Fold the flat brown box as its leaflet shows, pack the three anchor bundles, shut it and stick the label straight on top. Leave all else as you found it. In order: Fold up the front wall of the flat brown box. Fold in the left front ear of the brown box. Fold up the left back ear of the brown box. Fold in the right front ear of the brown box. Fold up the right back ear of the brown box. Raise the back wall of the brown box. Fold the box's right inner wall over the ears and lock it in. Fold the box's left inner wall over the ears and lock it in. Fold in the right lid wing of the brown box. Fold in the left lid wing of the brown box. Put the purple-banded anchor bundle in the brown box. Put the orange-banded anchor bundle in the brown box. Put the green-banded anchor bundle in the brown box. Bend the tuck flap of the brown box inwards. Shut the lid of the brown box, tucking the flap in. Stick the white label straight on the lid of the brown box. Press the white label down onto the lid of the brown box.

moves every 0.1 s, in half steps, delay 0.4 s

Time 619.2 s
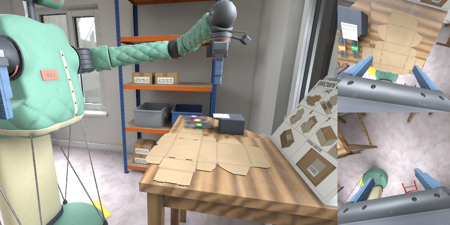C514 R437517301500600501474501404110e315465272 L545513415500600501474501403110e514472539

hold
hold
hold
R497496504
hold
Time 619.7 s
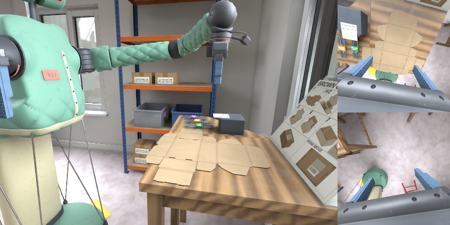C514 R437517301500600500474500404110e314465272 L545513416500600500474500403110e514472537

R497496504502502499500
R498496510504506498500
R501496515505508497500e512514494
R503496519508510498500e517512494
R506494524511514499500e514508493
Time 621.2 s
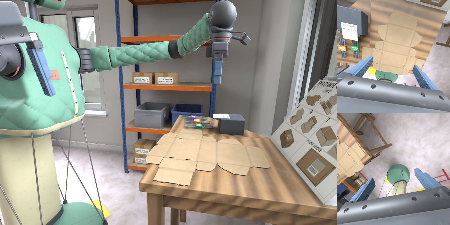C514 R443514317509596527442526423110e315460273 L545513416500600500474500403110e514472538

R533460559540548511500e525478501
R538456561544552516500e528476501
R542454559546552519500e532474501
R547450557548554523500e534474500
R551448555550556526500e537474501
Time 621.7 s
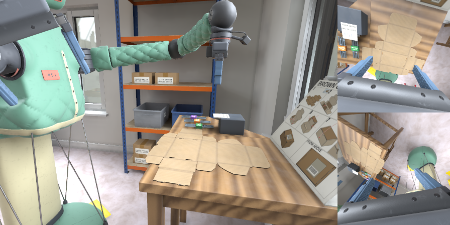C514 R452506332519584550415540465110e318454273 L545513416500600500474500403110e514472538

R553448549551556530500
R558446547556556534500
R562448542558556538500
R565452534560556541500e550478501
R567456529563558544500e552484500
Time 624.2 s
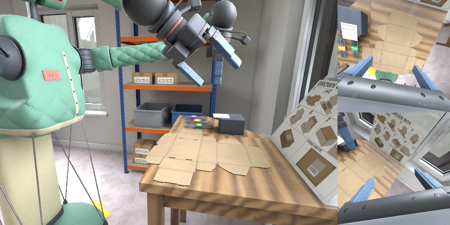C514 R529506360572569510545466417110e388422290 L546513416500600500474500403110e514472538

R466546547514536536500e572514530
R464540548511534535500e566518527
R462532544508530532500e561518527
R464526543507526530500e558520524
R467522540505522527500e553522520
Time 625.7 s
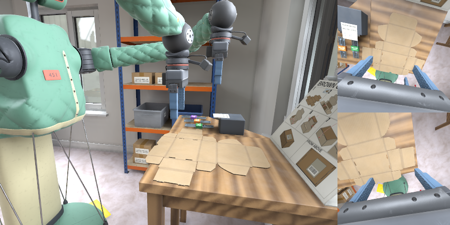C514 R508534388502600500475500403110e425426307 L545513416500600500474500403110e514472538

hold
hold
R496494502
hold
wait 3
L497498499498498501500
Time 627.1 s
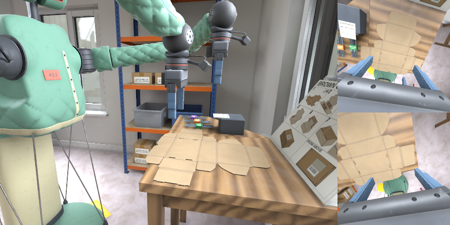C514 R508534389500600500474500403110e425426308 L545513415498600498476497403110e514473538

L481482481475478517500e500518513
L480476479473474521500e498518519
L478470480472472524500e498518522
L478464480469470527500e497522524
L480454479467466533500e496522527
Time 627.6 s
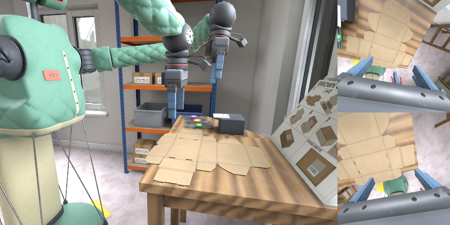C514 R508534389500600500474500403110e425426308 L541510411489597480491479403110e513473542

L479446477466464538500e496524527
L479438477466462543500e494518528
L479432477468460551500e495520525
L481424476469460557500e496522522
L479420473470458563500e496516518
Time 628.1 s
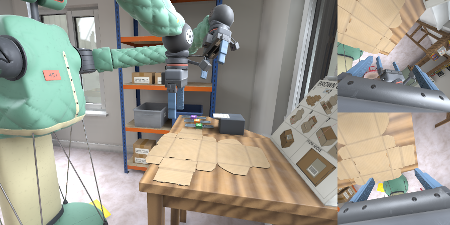C514 R508534389500600500474500403110e425427308 L536501405476582448528455415110e512476551

L481424472473460570500e496514513
L483424471476462580500e499516507
L485428467479464585500e501512502
L490436467482464592500e503510496
L497450468487466597500e503512494
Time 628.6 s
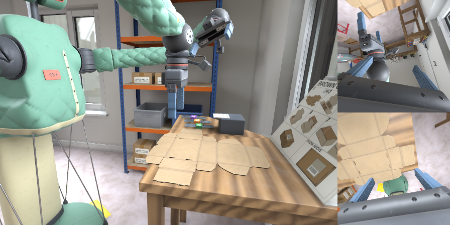C514 R508534389500600500474500404110e425426308 L531482398468546417579465450110e509478561

L505456470490468602500e504508491
L516472474492468606500e505510488
L526484480492468606500e504508491
L535498489492468607500
L542512499493466609500
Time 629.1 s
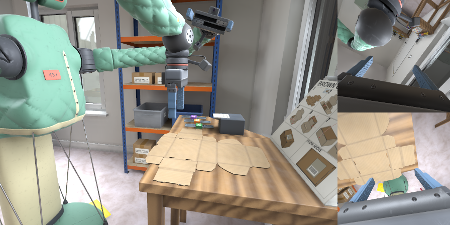C514 R508534389500600500474500403110e425426308 L530465389478506403590540482110e508477563

L545526508493464605500
L545540517492462603500
L541552526495460599500
L536564535495460595500
L526572541496458592500e498512510
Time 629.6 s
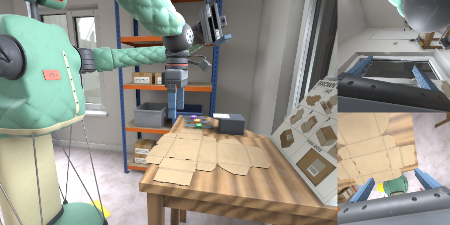C514 R508534389500600500474500403110e425426308 L539465386512494401515599495110e508476564

L515582546500458588500
L502586553501456585500
L489592557504456581500e497512508
L477590559508458577500
L464586561510458571500
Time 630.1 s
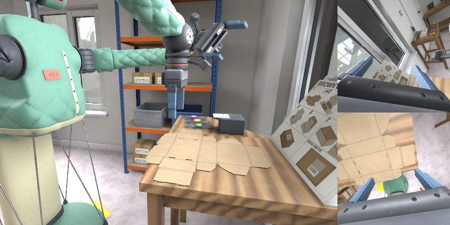C514 R508534389500600500474500403110e425426308 L549482395546517413433571479110e507480567

L453586565513456568500
L446576566515458560500
L441568564518462556500
L436560564519464551500
L432552564520466548500
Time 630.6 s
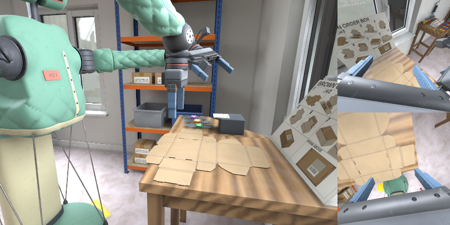C514 R508534389500600500474500404110e425427308 L544508411550559436416513447110e505482571

L436542563521468541500
L438534559523470535500e502514499
L441526555521474532500e501514497
L445520551521478527500e501514502
L448516547519480524500
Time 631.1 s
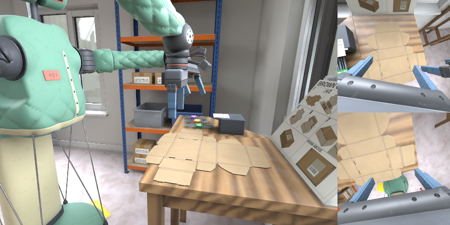C514 R508534389500600500474500403110e425427308 L527526430530588464441488420110e504483575

L454510542517484520500
L458506537518486518500
L466502531515488512500e503508496
L472502524512490510500e503514496
L480500517509494509500
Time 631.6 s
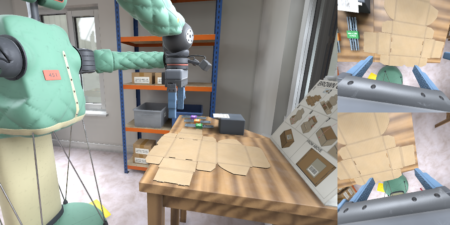C514 R508534389500600500474500403110e425426308 L512533445511599487464492407110e503485577

L488498511505496506500
L492498506
hold
hold
hold
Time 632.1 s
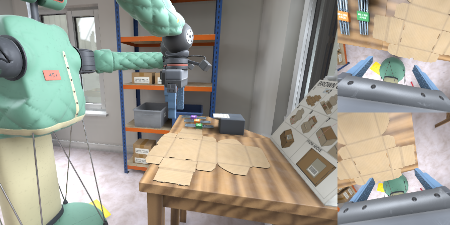C514 R508534389500600500474500403110e425427308 L505534452500600499473499404110e502486578

hold
hold
L496494497
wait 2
R505508506502500508460e531536500 L491504491500518500460
R515520515505500513500e550568497 L482514482502538499460
R522534520505500518500e562598493 L478522475502554499460
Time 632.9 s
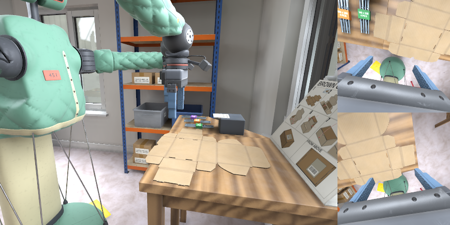C514 R508534389500600500474500404110e425427308 L504534452500600500474500403110e502486578

R524534521506500520500e562612493 L475524470500562500500
R515522515506500515500e544584498 L473524469500566500460
R503506505e521538501 L472522472500560500460
L478510484500538500460
L489500497500514500460
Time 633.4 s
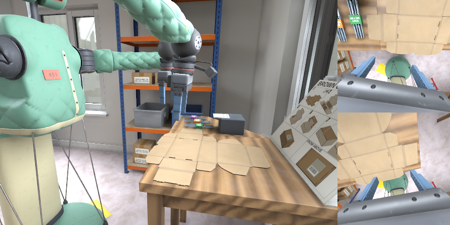C514 R511538392491600502474500403077e432438306 L501537449500600500451500413087e504487574

L496498500500502500460
L500498500500498500470
hold
R497498499
L497498499
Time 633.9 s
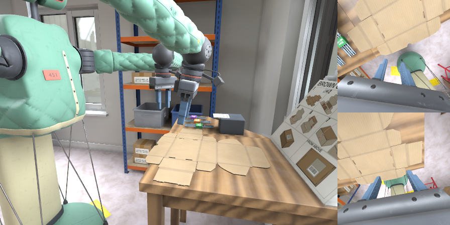C514 R513541394485599504474500403070e437447305 L496542444500600500419500441030e507490568

hold
hold
hold
hold
R498496496
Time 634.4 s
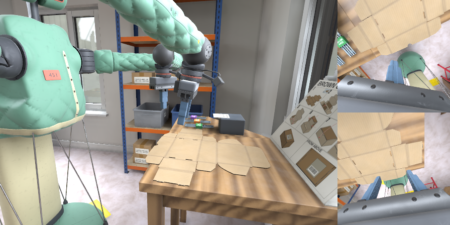C514 R513541394485599504474500403070e437448305 L497542443500600500420500440000e507490568

R496494493
R496492488499502498500
R496490484496502497500
R495486478496502497500
R493484474497502499500e492492497
R493484470496504497500e489488497
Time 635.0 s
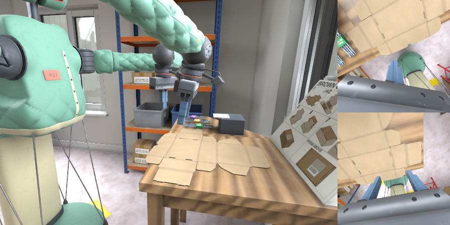C514 R513541393485599504474500404070e436447305 L497542443500600500420500440000e507490568

R491480464495504496500e485488492
R489478461496504497500e482488491
R489478456496504497500e479486490
R489474452494506497500e477486490
R487472448493506495500e471484488
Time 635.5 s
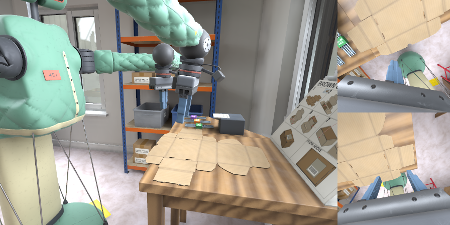C514 R512537386488599501471498404070e431444303 L497542443500600500420500440000e507490568

R483472446495506494500e466482486
R480468445495506496500e463480485
R477468442494508497500e463482485
R475468439493508495500e458482484
R473466440495508494500e453484484
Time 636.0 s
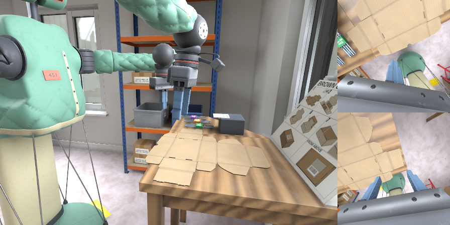C514 R509531372491600497466495406070e421437298 L497542443500600500420500440000e507490568

R471466440495508494500e451484485
R469466440495508494500e451486485
R466466439495508496500e446486483
R462468439497508495500e444490484
R460468440497510495500e442492483
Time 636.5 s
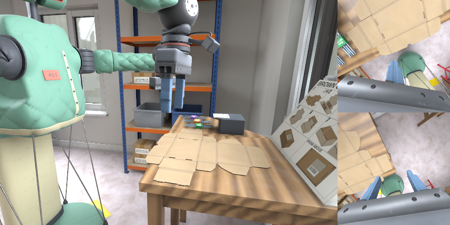C514 R503523356496600493459492409070e406431292 L497542443500600501420500440000e507490568

R456468442497510495500e440494484
R455472447497508495500e440498484
R453474448496508493500e440502484
R452476451499508494500e438504485
R452480455501508493500e439508487
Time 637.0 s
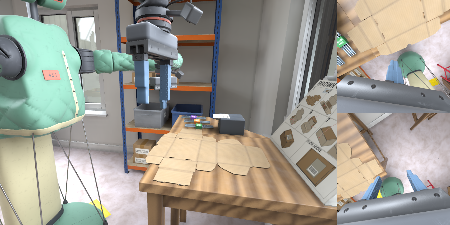C514 R493515338501600490451492413070e386427286 L497542443500600501420500440000e507490568

R452482459501508493500e441514486
R452484464502508495500e443516486
R452488468502508495500e446520487
R452492473502506495500e445526486
R454496476503504494500e449528488
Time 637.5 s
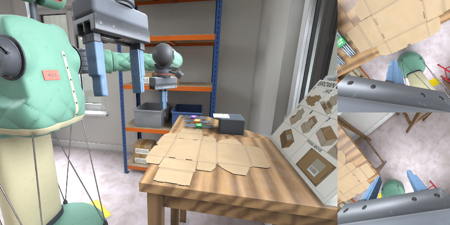C514 R480510324507599490444496417070e364428281 L497542443500600501420500440000e507490568

R456498480503504494500e449530488
R459500485505504493500e453534488
R462502492505504493500e460536489
R465504498505502493500e463538490
R469506500505502493500e469540491
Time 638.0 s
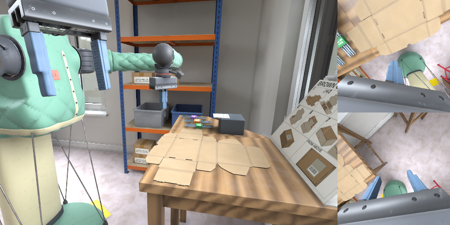C514 R467508315513599492439502420070e344437276 L497542443500600501420500440000e507490568

R471508506506500495500e473540491
R474508511506500495500e478540491
R478508514505498493500e480542492
R480510517507498492500e483544493
R481510519508498494500e485546492
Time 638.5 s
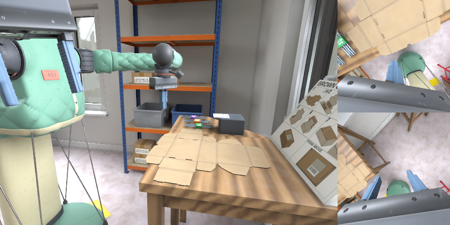C514 R458510314520598498438511422070e329450272 L497542443500600501420500440000e507490568

R484508522506496495500e492540493
R486510525505496493500e492528497
R487508527505494493500e494514501
R491506530505494493500e495516498
R491506531506494495500e503536494
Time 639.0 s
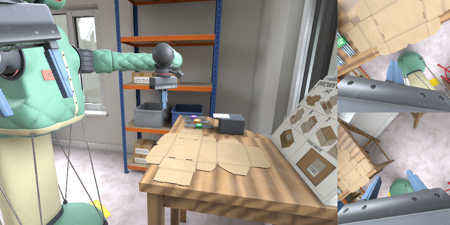C514 R453513318526596505440520422070e322467269 L497542443500600501420500440000e507490568

R494506532506494495500e509550491
R496504531505494493500e514554493
R496502531503494494500e518562491
R497502533503492494500e522564491
R500502534505492493500e524564490
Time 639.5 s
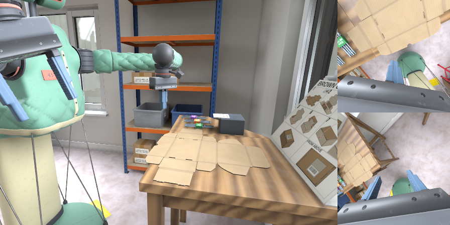C514 R452516326532594512446528420070e319475269 L497542443500600501420500440000e507490568

R499498532503494494500e523568493
R499498532503494494500e528570492
R500498530504494495500e530566493
R500498527503494496500e531558495
R500496527502494495500e530554498
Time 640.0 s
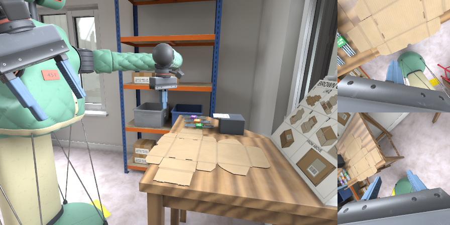C514 R453517334537591518453534419070e322485267 L497542443500600501420500440000e507490568

R500496527502494495500e528550497
R500498522501496497500e528540497
R501496520501496497500e525542496
R500494518501496497500e521530498
R498496514501496497500e521526501
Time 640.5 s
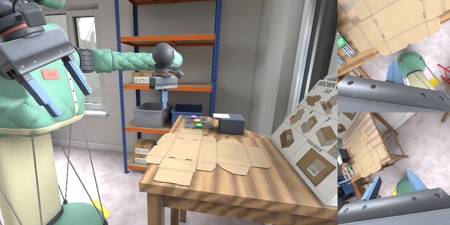C514 R454517342540589522460539417070e327496266 L497542443500600501420500440000e507490568

R499494512e517526498
R498498510e517526498
Re515520499
R497496504
hold
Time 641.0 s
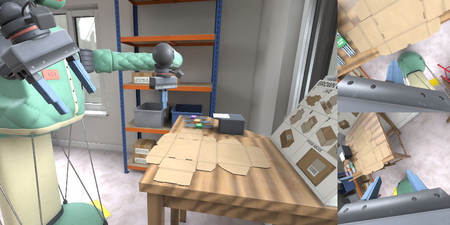C514 R454517346541588524464540416070e330500266 L497542443500600501420500440000e507490568

hold
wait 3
R496498502
hold
hold
hold
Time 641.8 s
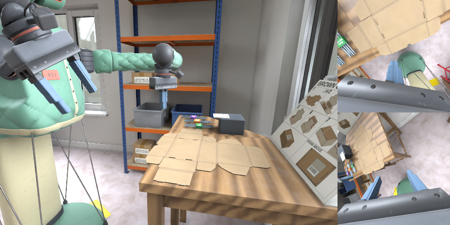C514 R454517347541588525464540416070e331502266 L497542443500600501420500440000e507490568

R497498504502498499500
R499498503
R503500501503500501500
R509504500504502503500
R513508500505502504500
R516510501506500503500e535540502
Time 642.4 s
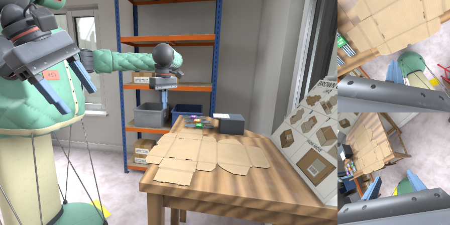C514 R454517347541588526465541416070e331501266 L497542443500600501420500440000e507490568

R520512503507500505500e536538500
R524516503508500507500e543544500
R528518506509498509500e554550504
R532520510509498509500e559550505
R539524514512498510500e565550507
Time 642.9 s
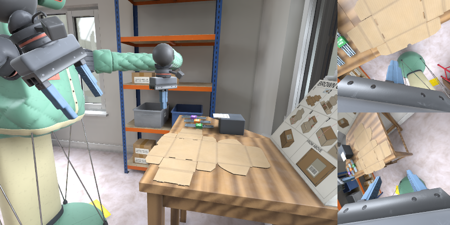C514 R458520347538588529463544418070e335506266 L497542443500600501420500440000e507490568

R540526517511496512500e569546507
R543526523509494513500e576542508
R547526530509494513500e582540511
R550528535509494513500e590540517
R552528540507492514500e593534519
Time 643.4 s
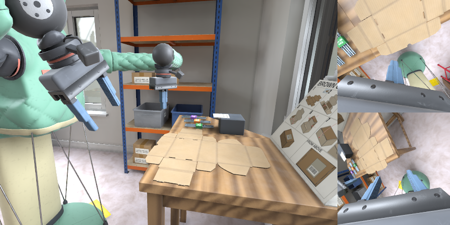C514 R468526349529587539460548422070e347516266 L497542443500600501420500440000e507490568

R552528545506490515500e600526523
R553528551504488516500e603520525
R553526554502488517500e604514527
R552524557499488516500e606506531
R549522560498488517500e609498536
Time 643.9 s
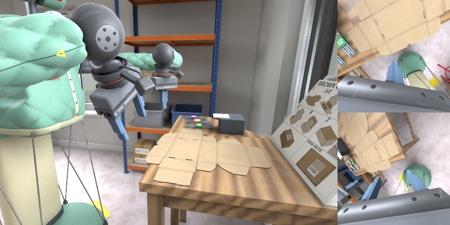C514 R482535358514587548458549423070e368525270 L497542443500600501420500440000e507490568

R548520563495488516500e608490539
R546518562494488514500e605484542
R542516559492488515500e599480543
R540514556489488514500e595472543
R538512552489488513500e592470547
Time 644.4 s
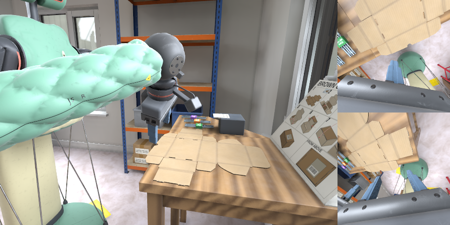C514 R497543373494587548460542419070e396527277 L497542443500600501420500440000e507490568

R536508551488488511500e588466549
R532506544486490512500e582464550
R529504539485492510500e574458547
R527502535486492507500e567460547
R525500530486492507500e560466546
